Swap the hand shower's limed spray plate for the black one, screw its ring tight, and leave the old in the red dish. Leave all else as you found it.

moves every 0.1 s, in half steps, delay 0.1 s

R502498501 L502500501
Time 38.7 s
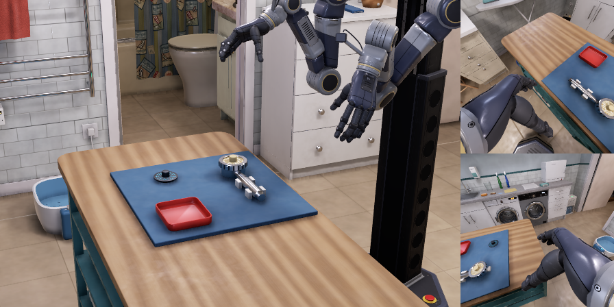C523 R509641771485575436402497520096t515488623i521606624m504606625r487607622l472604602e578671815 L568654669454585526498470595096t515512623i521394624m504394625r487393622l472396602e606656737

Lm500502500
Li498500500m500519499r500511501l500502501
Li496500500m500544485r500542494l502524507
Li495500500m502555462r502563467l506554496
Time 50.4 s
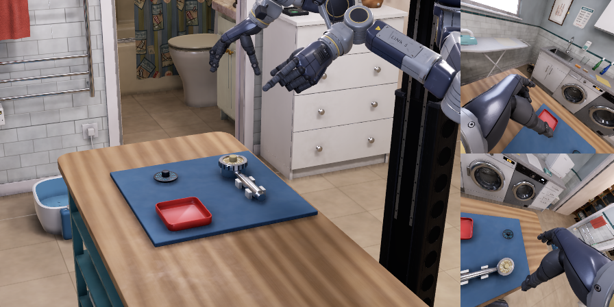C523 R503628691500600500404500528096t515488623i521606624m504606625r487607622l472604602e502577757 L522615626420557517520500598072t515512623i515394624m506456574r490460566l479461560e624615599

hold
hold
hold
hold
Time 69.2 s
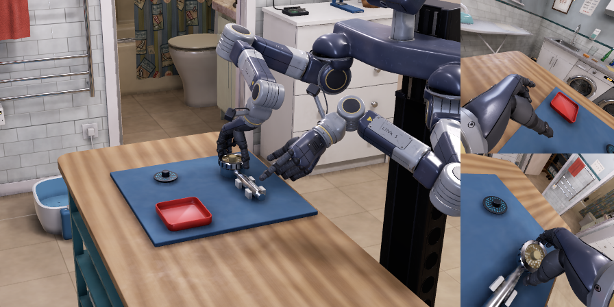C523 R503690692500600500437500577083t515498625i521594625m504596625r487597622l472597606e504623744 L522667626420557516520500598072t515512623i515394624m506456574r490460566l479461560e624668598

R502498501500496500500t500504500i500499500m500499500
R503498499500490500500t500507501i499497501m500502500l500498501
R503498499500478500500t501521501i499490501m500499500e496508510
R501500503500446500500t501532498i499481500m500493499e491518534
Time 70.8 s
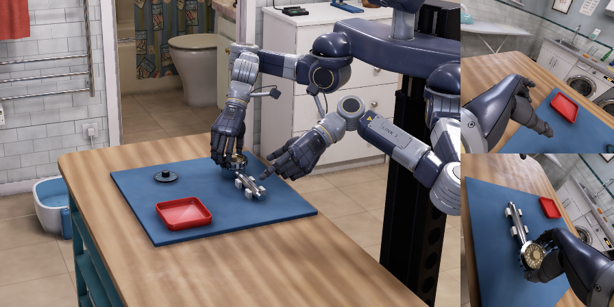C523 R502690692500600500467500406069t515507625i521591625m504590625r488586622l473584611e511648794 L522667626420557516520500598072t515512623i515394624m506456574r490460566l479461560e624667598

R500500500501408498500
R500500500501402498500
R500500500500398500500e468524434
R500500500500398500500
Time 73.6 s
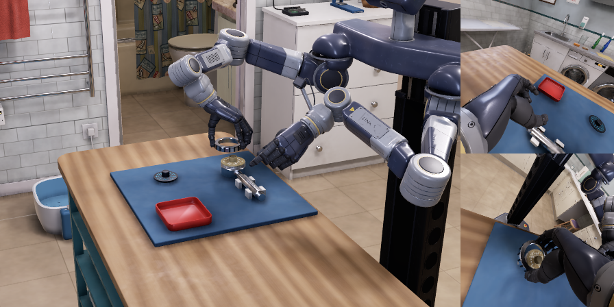C523 R497681701500600500600500502069t515507625i522591625m504590625r488586622l473585610e502631763 L517671649427564524531501595032t515486625i516422626m506456574r490460566l478461559e607664602

R464496593500522500500e515526575 L478510597496514491500t501483498i501518497m500500497r500500497l501500498e423484545
R462498592500522500500e519516565 L478514597496514491500t499500500i500498500m499500500r500500501l500500501e428486549
R465498589500522500500 L478516594496516491500t499505501i499492501r500500501l500500501e434490554
R469498582502520501500 L475520588495516490500e444494550
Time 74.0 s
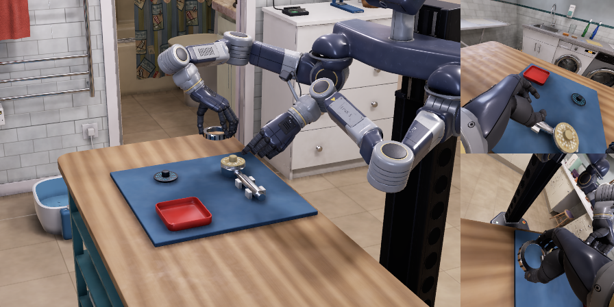C523 R489681722500600500599500484069t515507625i522591625m504590625r488586622l473585610e505636780 L511674670434570529541501591021t515479624i516429625m506457573r490460565l479461559e590660612

R473498570503516499500e520492536 L475524579495516490500m500500501e454498549
R479496553501512498500e516486524 L479526565498514492500i500499500e466500540
R486496538500510500500e513488517 L482524548499510495500
R495498520 L488516530499508495500
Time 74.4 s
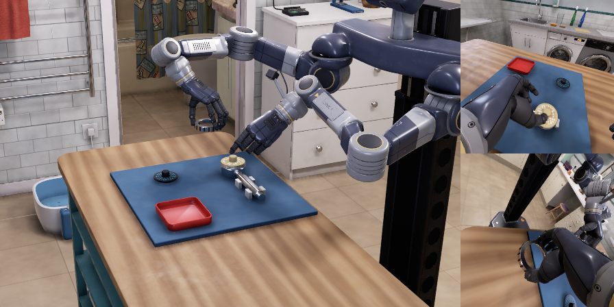C523 R483680736501600500596499473069t515507625i522591625m504590625r488586622l473585610e510635790 L506680687443575533551500586030t514484625i515422625m506457574r490460566l478461560e579659623

Rt501529496m500491500 L493508519
L499502509500502500500
hold
hold
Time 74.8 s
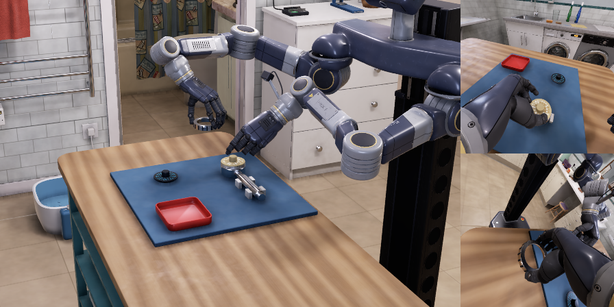C523 R482680737500600500596500471069t515507625i521591625m504590626r488586622l473586610e511634791 L504682691446577535554500584030t514484625i515422625m506457574r490460566l478461560e577660627

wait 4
R504498498 L502500497
hold
L504498498
R503498499
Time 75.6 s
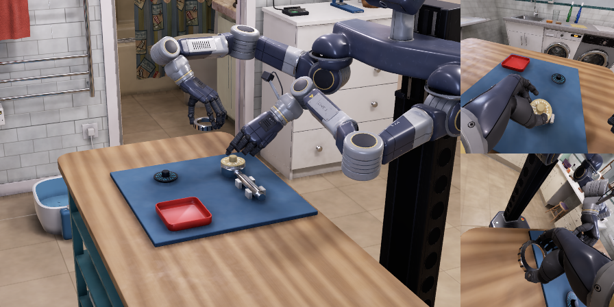C523 R482680737500600500596500472069t515507625i521591625m504590626r488586622l473586610e511634791 L504682690446576535554500584030t514484625i515422625m506457574r490460566l478461560e577660626

hold
L503502499t501495500i500504500
L499516502t501487500i500512500
L495530504t500487500i500512500
L497532505t500488500i500513500
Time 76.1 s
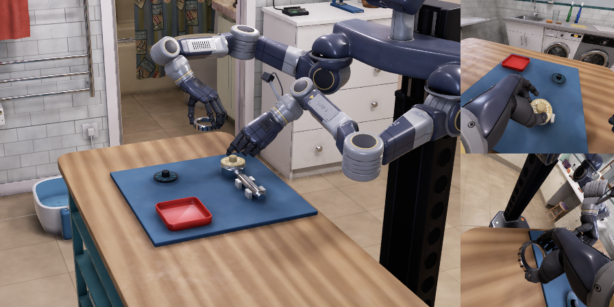C523 R482680737500600500596500472069t515507625i521591625m504590626r488586622l473586610e511634791 L504683690446576534554500584023t515480625i515426626m506457574r490460566l478461560e577661626

L501524503t500497499i500504499
R503498499 L502514501t501493498i501508498m500500498r500500498l501500499
Lt501488497i502511497m500500497r500500497l501500497
L503500499t501488497i502511497m500500497
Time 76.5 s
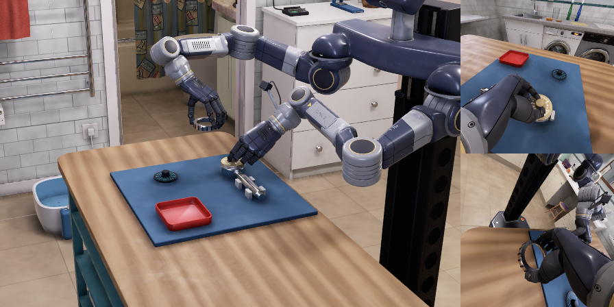C523 R482680737500600500596500472069t515507625i521591625m504590626r488586622l473586610e511634791 L503689691446576535554500584008t515470624i515437625m506457574r490460566l479461559e577664627

Li501510497m500500497r500500497l501500497
Lm500500497r500500497
Lm500500497l501500498
Lm500500497r500500497l500500498
hold
Lm500500497r500499497l500500498
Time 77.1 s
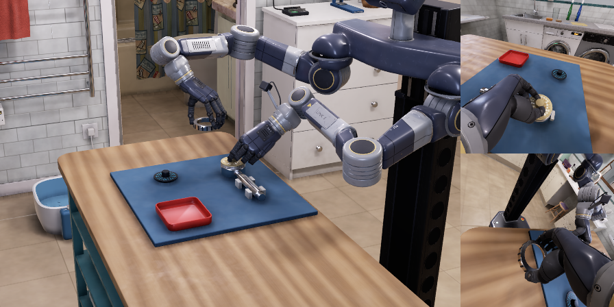C523 R482680737500600500596500472069t515507625i521591625m504590626r488586622l473586610e511634791 L503689691446576535554500584006t516468624i515438625m506456568r490460560l479461554e577664627

L503498499e499490497
L503490499m500500497l500499498e498490499
L501480498e497490501
L497470489500498500500t500489497m500499498r500499499l500499499e498486499
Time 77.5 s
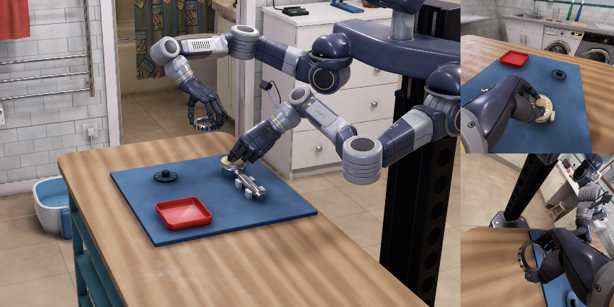C523 R482680737500600500596500472069t515507625i521591625m504590626r488586622l473586610e511634791 L503688691446576535554500584006t516468624i515438625m506456564r490460557l479460552e577663627

L491464473500496500500e502482492
L478474444500488500500e510490483
L466488418500484500500r499499499l500499499e517494475
L460496405500482500500e521498473
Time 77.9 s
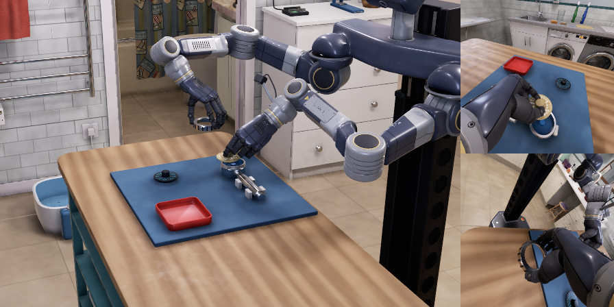C523 R482680737500600500596500472069t515507625i521591625m504590626r488586622l473586610e511634791 L499682682444577531548500588007t515468624i515438625m506455563r490459557l478459551e578660625

L458498404499480502500e519500477
L460498405499480502500e511496486
L460498405500480500500e510496487
L459500407500480500500e508496491
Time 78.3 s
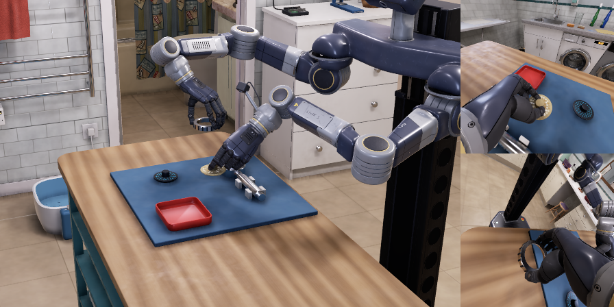C523 R482681737500600500596500472069t515507625i521591625m504590626r488586622l473586610e511634791 L489682661440577522535500594007t515468624i515438625m506455563r490458556l478459551e582659620

L460506405499482502500e502498497
L461514410499484502500e504506498
L466518418500486500500e499504502
L472520434500488500500e497506505
